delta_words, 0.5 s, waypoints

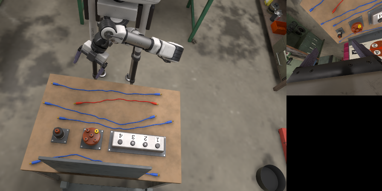R -126 859 551, -39 87 -30, 86 24 -44, 110. Base. Camera 1256, 14 88 44, 99 -16 0

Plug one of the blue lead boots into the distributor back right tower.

R left 60 down 86 near 106 tipnear 6 cw 8 tipleft 1 close 31
